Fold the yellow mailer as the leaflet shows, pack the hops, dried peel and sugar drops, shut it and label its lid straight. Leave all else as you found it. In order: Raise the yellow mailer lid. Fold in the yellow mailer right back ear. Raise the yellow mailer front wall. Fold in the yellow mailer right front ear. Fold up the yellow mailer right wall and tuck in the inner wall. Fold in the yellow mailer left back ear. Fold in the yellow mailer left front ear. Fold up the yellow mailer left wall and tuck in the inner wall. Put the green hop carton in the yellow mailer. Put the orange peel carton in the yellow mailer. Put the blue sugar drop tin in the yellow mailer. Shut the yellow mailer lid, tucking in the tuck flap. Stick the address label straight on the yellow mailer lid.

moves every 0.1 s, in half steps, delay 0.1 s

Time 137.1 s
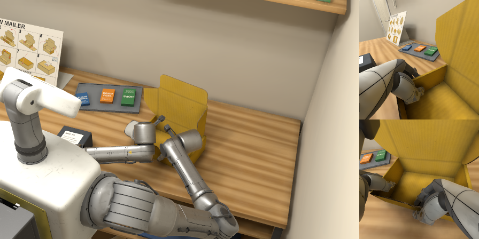C541 R502821558436577500545537581014t516535634i525566635m506564634r490559626e544779451 L483818583532587537577498437003t518454631i525433634m506435633r489438630e405787524

Rm501505502r498513507 L496512509482502478500t502478490
Rt500499500m501506502r498515507 L498510508482502478500t502477489
Rm501506503r497518508 L500508507483502480500t502476489
Rt500501500m500506503r497519508 L500506507483502480500t502475488i498513496
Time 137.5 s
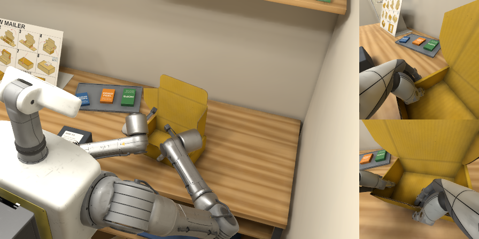C541 R502821558436577500545537581017t516532635i525567636m507565635r490558627e544779451 L482818584545585526575480437004t518456632i525435633m506436633r489438631e400789524

Rt500501500m500505502r496521509 L501506506482502478500t503475488i498512496
Rt500502500m500505502r496522508 L501504506483502480500t503474488i498511497e480506498
Rr495524508 L503506505486502481500t503474488
Rr495525508 L502506503487502482500t503473488i498510497
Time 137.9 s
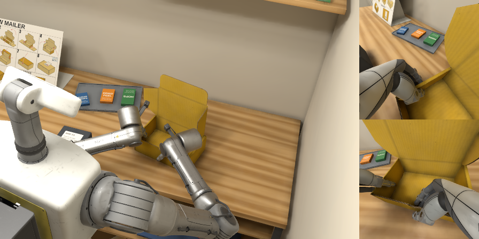C541 R502821558436577500545537581017t516534635i525567636m507567636r489559628e544779451 L482818584556581517571464439006t517458633i525436633m506434633r489436631e396790523

Rr495526508 L502512503489502486500t503473488r500504499
Rr495528508 L504516502t503472487
Rr496529508 L504518502t504472487r500504499
Rm499502500r496531508 Lt504472487
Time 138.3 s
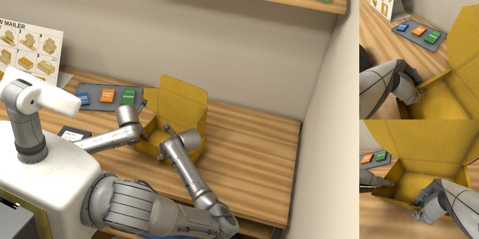C541 R501820558436577500545537582017t516534635i525567636m507569636r488560628e544779451 L482818584559579516570460441008t517459633i524436633m506434633r489435631e395791523

Rr496532507 L504516502491504489500t504472487i499509497
Rm499501500r496533507 Lt503473488i498512496
Rm500500499r496534507 Lt503473488
Rr496535507 Lt503472488
Rt500499500i500501500r496537506 Lt503472488
R495530491t500498500i500502500r496538506 Lt503472488
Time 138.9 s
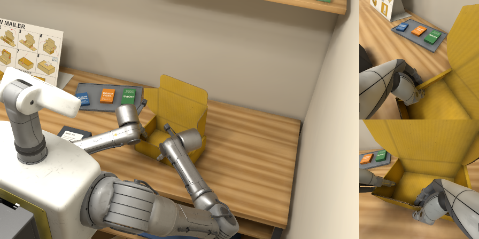C541 R501820558436577500545537581017t516534635i525567636m506569635r489561629e544779451 L482818584559579516570460441008t517459632i524437633m506434633r489435631e395791523

Ri500501500m500499500r495539506 Lt503472488
R495528491t500497500i500503500m500502500r495540505 Lt503472488
R495526491t500499500i500501500m500500501 Lt503472488
R495526491t499496500i500504500m500504500r495539504 Lt503472488
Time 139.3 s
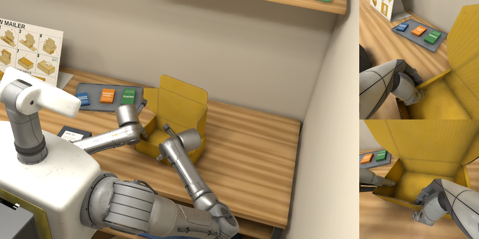C541 R501820557436577500545537581021t515532635i525569636m506570635r489565629e544779451 L482818584559579516570460441008t517459632i524436633m506434633r489435631e395791523

R495524491t500499500i500501500m500501500 Lt503472488
R496514493t499496500i500503500m500504500r495540503 Lt503472488
R498502497t500500499i500500499m501500500r495536503 Lt503472488
R499490498t499497500i500503500m500503500r495536502e508492498 L504516502t503472488
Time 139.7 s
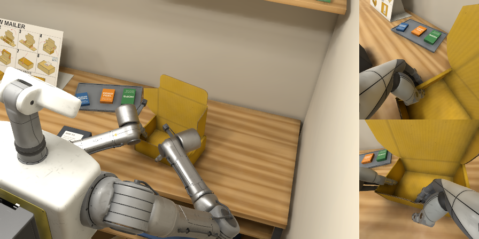C541 R500819556436577500545538581027t515529635i525572636m506572635r488573631e545779450 L482818584559579516570460441008t517459632i524437633m506434633r489435631e395791523

R500480500t500500499i500501500m500500499r496530502e512488500 Lt503472488
R501460502505492492500t499496500i500504500m500504500r497526500e518480506 Lt503472488
R502440503511484479500t500499500i500501500m500501500r498518499e522472513 Lt503473488
R500428504514480473500t500497500i500502500m500502500r499511498e524462520 Lt503473488
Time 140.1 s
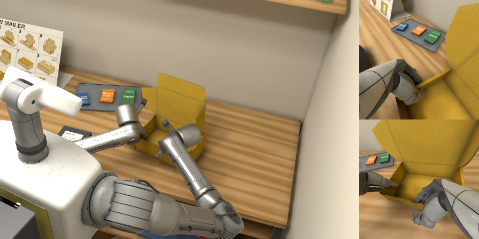C541 R501812556439579499544535583031t515527634i525574635m507575635r485603633e547777451 L482818585560579515569458441006t517458632i524437633m506435634r489436631e395791523

R500430504514480473500t500499500m500501500r503485501 Lt503474488
R500450507514476477500r504476500 Lt503473488
R502476508513470483500r504497500 Lt503474488
R502494508513466487500r502483498 Lt503474488
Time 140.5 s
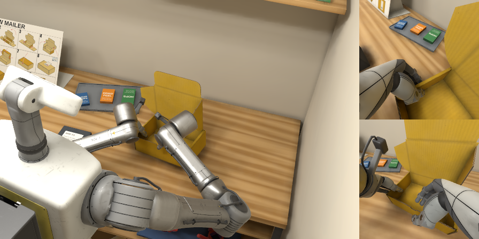C541 R501800558455589499534518592034t514526634i525576635m507576635r488590633e552770454 L482818585562577513568456441005t517458632i524437633m506435634r489437631e394791522

R503498510514466489500r501487499 Lt503474488
R502500511513468487500 Lt503474488
R502500511513468487500m500499500r500500499 Lt503474488
R503498512515468486500t500501500i500499500r500501499 Lt503474488
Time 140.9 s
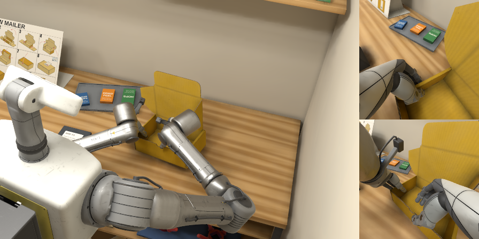C541 R502800560464593498511506599034t514526634i525576635m507576635r489577632e555766455 L482818585562577513568456441005t517458632i524437633m506435634r489437631e394791522

R503500512515468486500t500506499i500496499m500498500r500498500 Lt503474488
R504500514513468487500t499500500i500499500m499500500 Lt503474488
R504500514513468487500m500501500r500499500 Lt503474488
R505500516513468487500t500502500i500502501m500501500r500499500 Lt503473488
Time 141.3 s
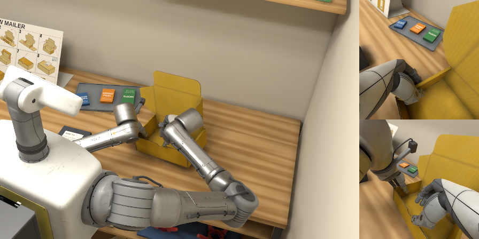C541 R503800563474597500487496599034t514524634i525573635m506575635r489577632e557761457 L482818584562577513567455441005t517458633i524437633m506436634r489437630e394791522

R505502516515468486500 Lt503473488
R505502516515468486500t501506499 Lt503473488
R504504519515468486500t501508499 Lt503473488i499513496
R501506525516468488500t502509499 Lt503474488r500502499
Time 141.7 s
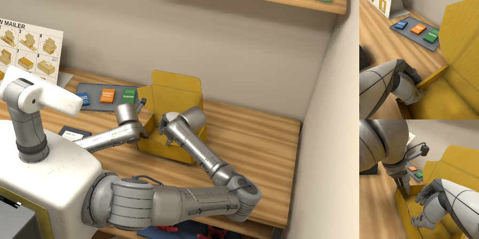C541 R504800565483598505464489593038t514521635i525575636m506576635r489576632e558757459 L482818585561578514569457442006t517458632i524435633m506435634r489439630e395791522

R495510534519468489500t502511499 Lt503474489
R484514543523470488500t502513499 Lt503474489
R474520551526472489500t503517498 Lt503474488
R468526555528470492500t504522497 Lt502475488
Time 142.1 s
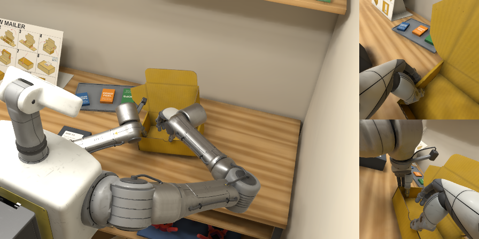C541 R503800572491598515444482581048t512511635i525575636m506576635r489576632e557753464 L481818585558580516572459444009t518456632i524430635m506433634r489440629e395790523

R463530558529470494500t505530497 Lt502476489
R447532560524476497500t507539496 Lt502477489i499523493
R435532558517484501500t508546495 Lt502477490
R448530541510490505500t508545493 Lt502480490
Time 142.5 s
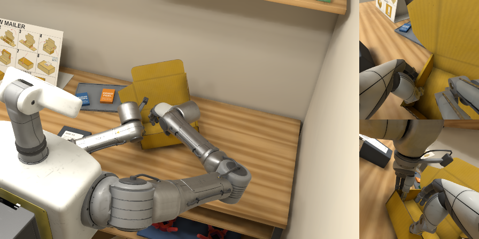C541 R497801582495596527430477568056t511502634i525575636m506576635r489576632e552753472 L480818586556582516574460446011t518453631i523420636m505430635r489440629e397790524

R461540521t510554493 Lt501481490
R471548513t510559491 Lt501481491
R472554512t511560491 Lt501481491
R497504507500500500500t508547494i500515499m500514500r500515500 L499504505500500500500t501481491 B500500500
